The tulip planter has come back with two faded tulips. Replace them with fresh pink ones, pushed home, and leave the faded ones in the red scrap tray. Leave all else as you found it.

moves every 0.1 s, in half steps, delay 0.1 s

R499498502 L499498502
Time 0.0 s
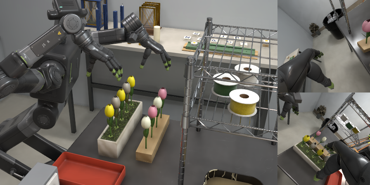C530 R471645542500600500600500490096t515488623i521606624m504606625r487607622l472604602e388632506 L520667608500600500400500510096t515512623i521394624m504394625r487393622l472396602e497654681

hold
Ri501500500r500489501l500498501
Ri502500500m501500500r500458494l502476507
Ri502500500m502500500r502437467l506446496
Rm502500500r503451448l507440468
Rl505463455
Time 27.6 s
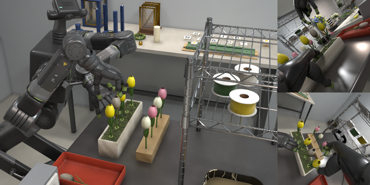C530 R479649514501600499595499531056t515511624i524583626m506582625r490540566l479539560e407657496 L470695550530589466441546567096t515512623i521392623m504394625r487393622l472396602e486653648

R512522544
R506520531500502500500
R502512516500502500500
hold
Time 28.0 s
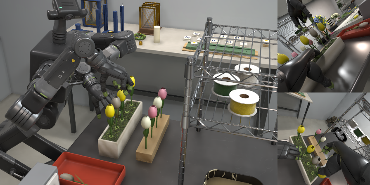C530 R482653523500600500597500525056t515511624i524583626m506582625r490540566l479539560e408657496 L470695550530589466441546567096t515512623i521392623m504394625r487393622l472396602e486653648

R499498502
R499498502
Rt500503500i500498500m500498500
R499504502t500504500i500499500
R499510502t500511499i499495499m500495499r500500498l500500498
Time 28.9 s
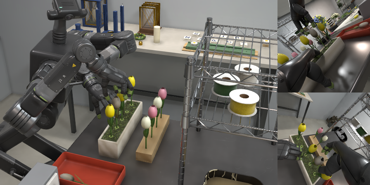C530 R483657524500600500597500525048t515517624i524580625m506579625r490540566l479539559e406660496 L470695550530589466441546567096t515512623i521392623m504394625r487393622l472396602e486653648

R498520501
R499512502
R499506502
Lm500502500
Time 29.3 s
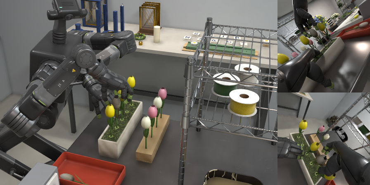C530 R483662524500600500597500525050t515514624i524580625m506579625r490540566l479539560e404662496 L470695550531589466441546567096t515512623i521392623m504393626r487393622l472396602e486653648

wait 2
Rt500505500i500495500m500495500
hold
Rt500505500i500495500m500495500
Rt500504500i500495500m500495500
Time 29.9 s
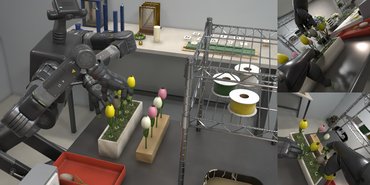C530 R483663524500600500597500525043t515518624i524576625m506576625r490540566l479539560e404663496 L470695550531589466441546567096t515512623i521392623m504394625r487393622l472396602e486653648

Rt500504500i500495500m500495500 Lm499502501
Rt500504500i500495500m500495500
Rt500504500i500495500m500495500
Rt500504500i500495500m500495500 Lm500502500
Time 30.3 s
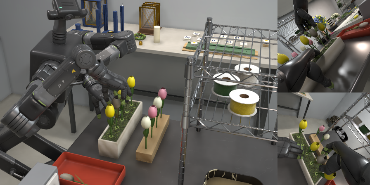C530 R482663524500600500597500525033t515522624i524570625m506570625r490540566l479539560e404663496 L470695550531589466441546567096t515512623i521392623m504394626r487393622l472396602e486653648

Rt499504500i500495500m500495500
Rt500501500i500499500m500499500
Rt500509498i499496498m500497498r500500499l500500499
Rt501517495i499492497m500493496r500500497l501500497
Rt502522494i499489497m500490496
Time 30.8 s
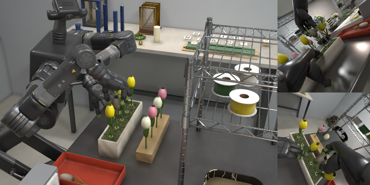C530 R483663524500600500597500525027t515525624i524567625m506566625r490540565l478539559e404663496 L470695550530589466441546567096t515512623i521392623m504394625r487393622l472396602e486653648

Rt502520494r500500497l501501497
Rt502520494i498488497r500500497l501500497 Li500499499
Rr500500497l500500498
Rr500500497l500500498
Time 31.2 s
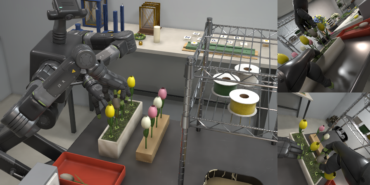C530 R483663524500600500597500524025t516526624i524566625m506565625r490540561l479539555e404663496 L470695549531589466441546567096t515512623i521392623m504394625r487393622l472396602e486653648

hold
Rr500501497l500501498
hold
R499494504 Lm501501500
R499492504r499501499l500501499
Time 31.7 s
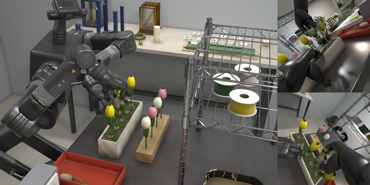C530 R483663524500600500597500525025t515526624i524566625m506565625r491541558l479540553e404663496 L470695549531589466441546567096t515512623i521392623m504394625r487393622l472396602e486653648

R499490502
R499488502
R499484502t502521494r500501499l500501499
R499482502 Li501498499
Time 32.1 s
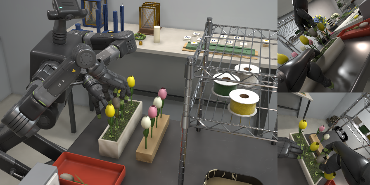C530 R483662524500600500597500525025t515526624i524566625m506565625r490542557l478541552e404662496 L470695549531589466441546567096t515512623i521392623m504393625r487393622l472396602e486653648

R499488502 Lm500502501
R499490502
R499490502
R499492502
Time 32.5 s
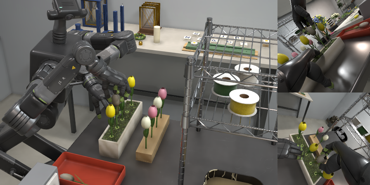C530 R482659524500600500597500525025t515526624i524566625m506565625r490542556l478542551e405661496 L470695550530589466441546567096t515512623i522392623m504393625r487393622l472396602e486653648

Lm499502500
hold
Li500499499
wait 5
R499492502
R499484502 Lm500503501
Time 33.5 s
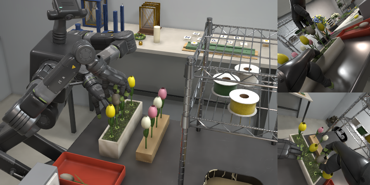C530 R482659524500600500597500525025t515526624i524566625m506565625r490542556l478542551e405660496 L470695550530589466441546567096t515512623i521392623m504393625r487393622l472396602e486653648

R499476502
R499472502
R499470502
R499468502
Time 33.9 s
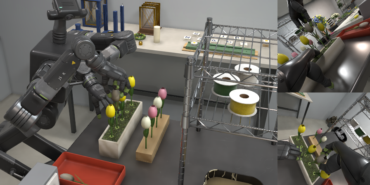C530 R482655524500600500597500525025t515526624i524566625m506565625r490542556l478542551e407658496 L470695550531589466441546567096t515512623i521392623m504394625r487393622l472396602e486653648

R499468502e517488502
R499470504 Lm501502500
R501476502
R501480502
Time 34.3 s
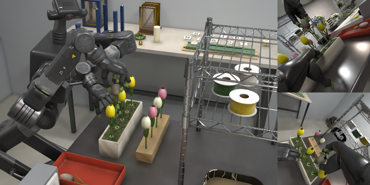C530 R482648524500600500597500525025t515526624i524566625m506565625r490542556l478542551e410655497 L470695550531589466441546567096t515512623i521392623m504394625r487393622l472396602e486653648

R499490502
hold
Lm500503501
hold
R501496502
R514494498
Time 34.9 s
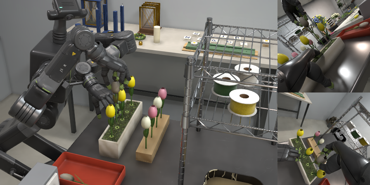C530 R483647524500600500597500525025t515526624i524566625m506565625r490542556l478542551e411654497 L470695550531589466441546567096t515512623i521392623m504394625r487393622l472396602e486653648

R528492495
R541492485
R544492472500498500500 Li500498499
R526494450499492498500
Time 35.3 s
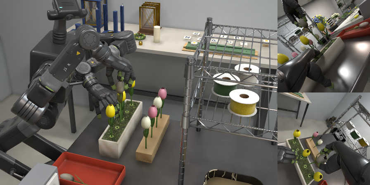C530 R488645522500600500597500525025t515526624i524566625m506565625r490542556l478542551e414651498 L470695550531589466441546567096t515512623i521392623m504394625r487393622l472396602e486653648

R505500432499484496500
R492502423498478494500
R488504425496474493500 Lm499503500
R482508432494474491500
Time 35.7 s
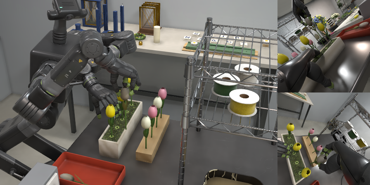C530 R491646508502600500594498535025t515526624i524566625m506565625r490542556l478542551e414651498 L470695549531589466441546567096t515512623i521392623m504394625r487393622l472396602e486653648

R471512439493474488500
R459514449491476484500
R449516456491478482500
R445518463490478480500
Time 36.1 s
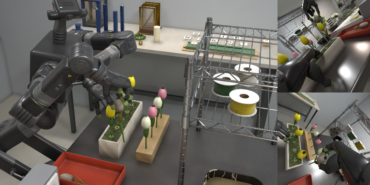C530 R486648494511599496585493552025t515526624i524566625m506565625r490542556l478542551e410655497 L470695549530589466441546567096t515512623i521392623m504394625r487393622l472396602e486653648

R444520467489478480500 Lm500502501
R448522477489480480500 Lm501502501
R452522482489480480500
R457524487487480483500e457540501
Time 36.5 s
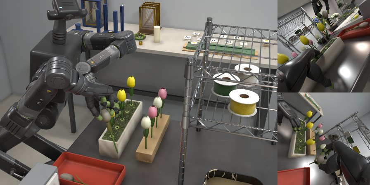C530 R475653487527596491574485566025t515526624i524566625m506565625r490542556l478542551e400665496 L470695549531589466441546567096t515512623i521392623m504393625r487393622l472396602e486653648

R461526488485480483500e460536505
R462528489486480485500e465536507
R464530491486480485500e465538509
R467528492485480483500e464538512 Lm500503500
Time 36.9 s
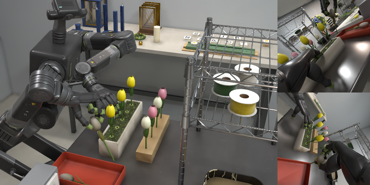C530 R467659483541590487561484578025t515526624i524566625m506565625r490542556l478542551e392674497 L470695550531589466441546567096t515512623i521392623m504393625r487393622l472396602e486653648

R465532495485482483500e466536511 Li501499499
R466534497483482482500
R466534497482484480500
R466536497484488479500 Li500499499
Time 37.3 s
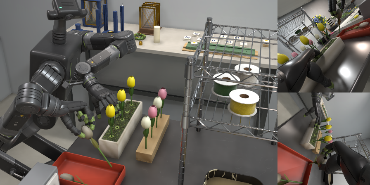C530 R460666482554582483547487587025t515526624i524566625m506565625r490542556l478542551e384682500 L470695550531589466441546567096t515512623i521392623m504393625r487393622l472396602e486653648

R467542501486490477500 Li500499499
R468544504485492475500
R470544506487496474500
R474546505487498474500e466564544
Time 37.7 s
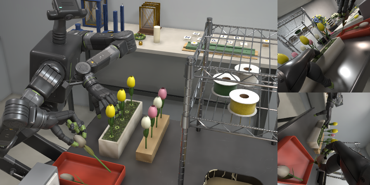C530 R454673481567571479539490591025t515526624i524566625m506565625r490542556l478542551e377695506 L470695550531589466441546567096t515512623i521392623m504394625r487393622l472396602e486653648

R474548505487496474500
R474548505487496474500
R479548506489496474500
R483546505489498476500
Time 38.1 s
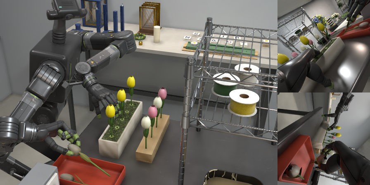C530 R448684482581552474535492593025t515526624i524566625m506565625r490542556l478542551e371709516 L470695550531589466441546567096t515512623i521392623m504394625r487393622l472396602e486653648

R485540504488498478500 Lm501503501
R488532503491496484500
R492524502494498487500
R496512501t503521493r500501500
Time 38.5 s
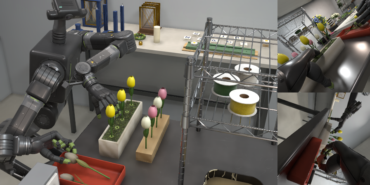C530 R445693482589536472532494595025t515526624i524566625m506565625r490542556l478542551e371720525 L470695550531589466441546567096t515512623i521392623m504393625r487393622l472396602e486653648

R499502502498500499500
hold
R501498502
hold
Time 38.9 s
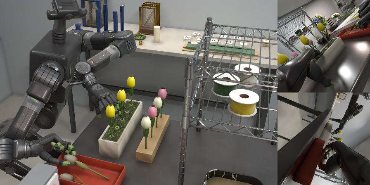C530 R444695482590532472531495595025t516526624i524566625m506565625r490543556l478542551e372722527 L470695550531589466441546567096t515512623i521392623m504394625r487393622l472396602e486653648

Lm500503501
R502498501
hold
Lm500503500
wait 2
Rt501510498i499494499m500496499
Rt500500501i500499500m500499500
Rt500499500i500501500m500501500
Rt500499500i500502500m500502500
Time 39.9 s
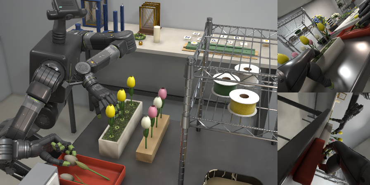C530 R445695482590533472531495595026t516525624i524567626m506566625r490543556l478542551e372722527 L470695550531589466441546567096t515512623i521392623m504394625r487393622l472396602e486653648

Rt500499499i500503500m500503500
Rt500498500i500503500m500503500
Rt500493500i500508500m500509500r500498503l501498502
Rt500494500r500497504l500499503
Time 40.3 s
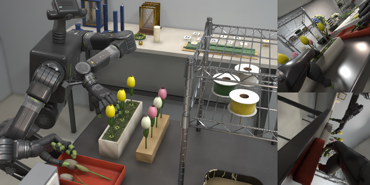C530 R445695482590533472531495595031t516523624i524570626m506569625r490543556l478542551e372722527 L470695550531589466441546567096t515512623i521392623m504394625r487393622l472396602e486653648

Rr500498507l501498505
Rl500499504
Rr500500504
Rl500500502
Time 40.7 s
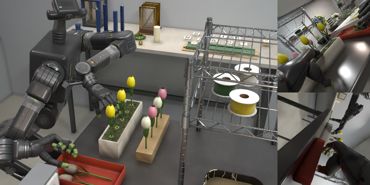C530 R445695482590533472531495595044t515517624i524577626m506577625r490540563l479540556e372722527 L470695550531589466441546567096t515512623i521392623m504394625r487393622l472396602e486653648

Rr500500502
Rl500500502
hold
Li501498499
hold
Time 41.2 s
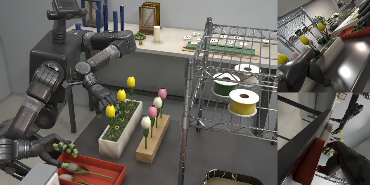C530 R445695482590533472531495595045t516517624i524577626m506577625r490540566l478540559e372722527 L470695550531589466441546567096t515512623i521392623m504394625r487393622l472396602e486653648

R502492501501500502500t499495501i500505500m500506500l501499501
R504482499504500507500
R507472496508500514500t500496500e490464472
R509462495510502520500
R513454494510502522500
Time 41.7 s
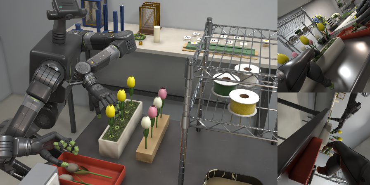C530 R445692481588538473532494595055t515512625i524581626m506582625r490540566l479539560e371718524 L470695550531589466441546567096t515512623i521392623m504394625r487393622l472396602e486653648

R515450496513504524500t500499500
R518450497515504525500
R520450497515506527500
R524452498515506525500 Li500498499m501503501
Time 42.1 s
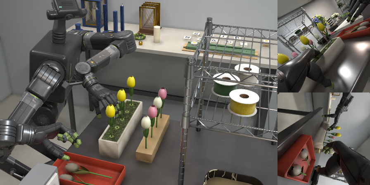C530 R448683480580555476535491593056t515511624i524582626m506582625r490540566l479539560e372706514 L470695550531589466441546567096t515512623i521392623m504394625r487393622l472396602e486653648

R527454499514508523500
R529456501516510523500
R533460501518512522500
R535462501518512520500
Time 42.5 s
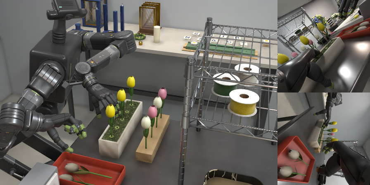C530 R452675479568570479541487590056t515511624i524582626m506582625r490540566l479539560e377693506 L470695550531589466441546566096t515512623i521392623m504394625r487393622l472396602e486653648

R536462503516514521500
R537464507516516521500 Lm500503500
R539468508515518519500
R541470508515518517500 Li500499499
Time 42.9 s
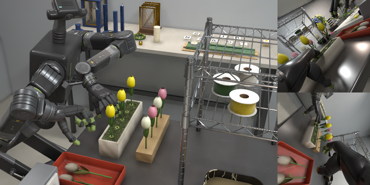C530 R460667480552584484554483582056t515511624i524582626m506582625r490540566l479539560e384682500 L470695550531589466441546566096t515512623i521392623m504394625r487393622l472396602e486653648

R544470509515518517500
R544472511515518517500
R547476512513520517500
R549478514513520517500
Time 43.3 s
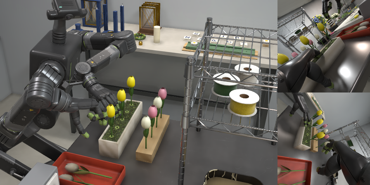C530 R468662481540591487565481574056t515511624i524582626m506582625r490540566l479539560e392674497 L470695550531589466441546567096t515512623i521392623m504394625r487393622l472396602e486653648

R552480515513522517500
R555482520512522515500 Lm500503501
R560486530510522516500
R561488542509520516500
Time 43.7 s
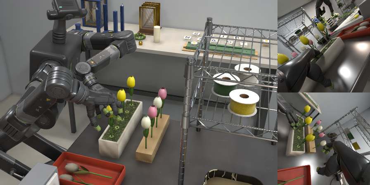C530 R478658484526596492578484560056t515511624i524582626m506582625r490540566l479539560e400665496 L470695550531589466441546567096t515512623i521392623m504394625r487393622l472396602e486653648

R561488552506520515500
R558490555506520515500
R557490557506520513500e547474504
R555490558505518511500
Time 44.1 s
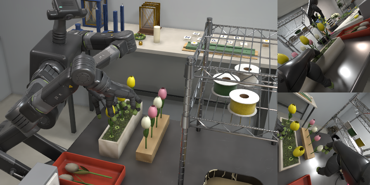C530 R491656493513599495588491547056t515511624i524582626m506582625r490540566l479539560e409658496 L470695550531589466441546567096t515512623i521392623m504394625r487393622l472396602e486653648

R553492558505516511500
R551492559505516509500
R551496559504514507500 Li501498499
R550502557503512505500
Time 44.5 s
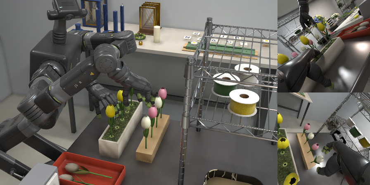C530 R504655506502600499594498533056t515511624i524582626m506582625r490540566l479539560e419652498 L470695550531589466441546567096t515512623i521392623m504394625r487393622l472396602e486653648

R544512550501510502500 Lm500502500
R536520542500506500500
R525520531499504498500
R515514519
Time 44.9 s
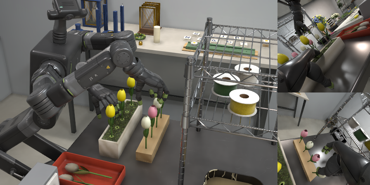C530 R514658517499600500597501526056t515511624i524582626m506582625r490540566l479539560e426648501 L470695550530589466441546567096t515512623i522392623m504394625r487393622l472396602e486653648

R505506509500502500500 Li500498499
hold
hold
Lm500502501
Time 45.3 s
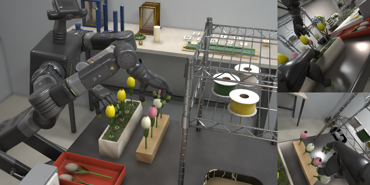C530 R516660519500600500597501524056t515511624i524582626m506582625r490540566l479539560e427648501 L470695550531589466441546567096t515512623i521392623m504394625r487393622l472396602e486653648

hold
Li500498499
R496496501
hold
R497496503
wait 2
R499502502t500503500i500497500m500497500e501512498
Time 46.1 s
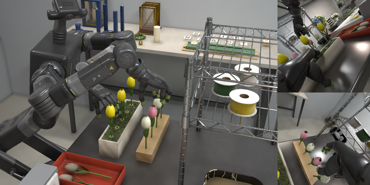C530 R516660519500600500597500525056t515511624i524582626m506582625r490540566l479539560e427648501 L470695550531589466441546567096t515512623i521392623m504394625r487393622l472396602e486653648

R499510502t500504500i500498500m500498500 Lm500502500
R498520501t501511499i499495499m500495499r500500498l500501498
R499524502t500501500i500499500m500499500r500500501l500501500
R499526502t500507499i500495499m500495499r500500499l500500499
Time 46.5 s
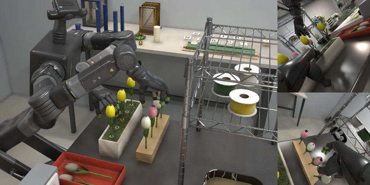C530 R516662519500600500597500525048t515516624i524579626m506580625r490540565l479539559e426650500 L470695550531589466441546567096t515512623i521392623m504394625r487393622l472396602e486653648

R499526502t499497500i500501500m500500501r500500501l500500501e484504496
R499522502i500501500 Li500499499
R499512502m500502500 Li500499499
R499506502 Li500499499
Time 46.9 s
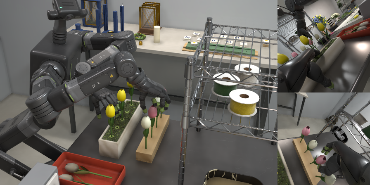C530 R516668519500600500597500524044t515518624i524577625m506577625r490540565l479539559e424651500 L470696550530589466441546567096t515512623i521392623m504394625r487393622l472396602e486653648

hold
hold
hold
Rt500505500i500495500m500495500
hold
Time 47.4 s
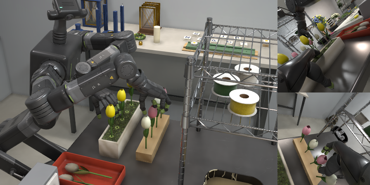C530 R516669519500600500597500525048t515516624i524578625m506579625r490540566l479539560e424652499 L470695550530589466441546567096t515512623i521392623m504394625r487393622l472396602e486653648

Rt500505500i500495500
Rt500504500i500495500m500496500
Rt500503500i500495500m500496500
Rt500503500i500495500m500496500
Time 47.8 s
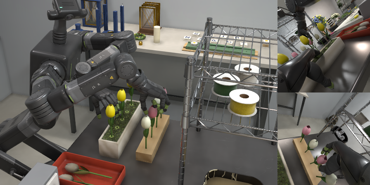C530 R516669519500600500597500525035t515522624i524571625m506572625r490540566l479539560e424652499 L470695550530589466441546567096t515512623i521392623m504394625r487393622l472396602e486653648

Rt500503500i500495500m500496500
Rt500504500i500495500m500496500
Rt500499500i500499500m500496500
Rm500496500 Lm500502501
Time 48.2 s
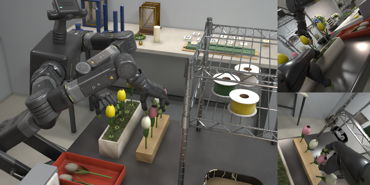C530 R516669519500600500597500525028t515524624i524566626m506567625r490540566l479539560e424652499 L470695550530589466441546567096t515512623i521392623m504394625r487393622l472396602e486653648

Ri500501500m500495500
Rt500502500i500498500m500501500
Rt501510499i499495499m500499499r500500499l500500499
Rt501513498i499494499m500498499r500500497l501500497
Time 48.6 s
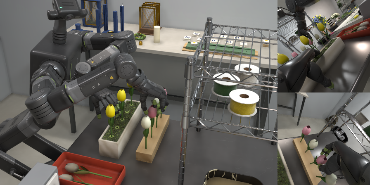C530 R516669519500600500597500525029t515522624i524566626m506565625r490540566l479539560e424652499 L470695550530589466441546567096t515512623i521392623m504394626r487393622l472396602e486653648

Ri499494498m500495498
Rt501512497i499493498m500494498r500500497l501500497
Rt501514496i499491497m500493497r500500497l500500498
Rr500500497l500500498
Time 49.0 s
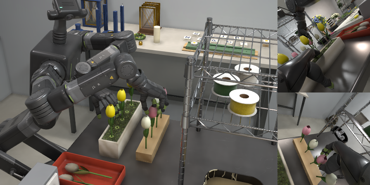C530 R516669519500600500597500525026t515525624i524566625m506565625r490540563l479539557e424652499 L470695550531589466441546567096t515512623i521392623m504394626r487393622l472396602e486653648

Rt502516496i499490497m499492497r500500497l500500498 Li500498499
R497494503t502517496r500500497l500501498 Lm501503500
R499492502l500501498
R499488502t502518496m500493498r500501498l500501498
